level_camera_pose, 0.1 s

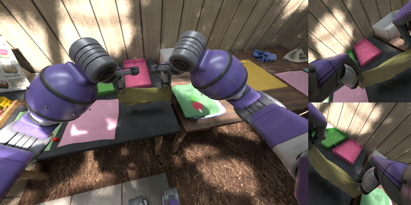R 43 312 354, 0 100 2, -21 -2 98, 2, tips 15 30 124, 21 45 124, 5 48 125, -12 47 122. L -135 311 317, 0 100 2, 20 2 -98, 2, tips 15 -43 121, 21 -58 124, 4 -61 124, -13 -58 122. Base. Camera 482, 0 78 63, 100 0 0
R511578338500600502479498598002t500500500i500500500m500500500r500500500 L466578329500600502520502402002t500500500i500500500m500500500r500500500 B500500500

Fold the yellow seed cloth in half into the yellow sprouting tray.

R511574338500600502479498598000t501510498i499495498m500497499 L466574329500600502520502402000t500499500i500501500r500499500
